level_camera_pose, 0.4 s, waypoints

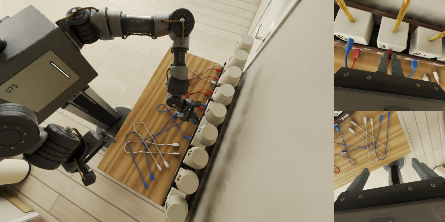R -253 518 38, 0 100 0, -67 0 -74, 110. L 125 791 238, 57 77 -29, -45 0 -89, 10. Camera 1728, -4 94 34, 100 4 0
R437629260500600500433500426110 L531698309557577471455500411010

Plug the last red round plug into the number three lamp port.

R437629259500600500433500426110 L534698308558577471455500411000
